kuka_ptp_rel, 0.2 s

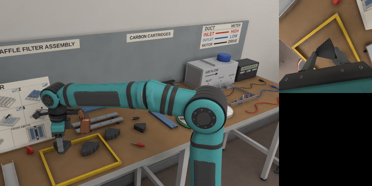R joints -20 2 100 0 78 150, 637 209 93, 0 0 -100, 77 -64 0, 60. Base. Camera -129 664 743, 56 -70 -44, -77 -64 4

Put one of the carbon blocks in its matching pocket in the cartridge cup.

PTP_REL {A1 3.83, A2 -2.94, A3 1.59, A4 -0.01, A5 1.44, A6 0.24}
GRIP(51.0)
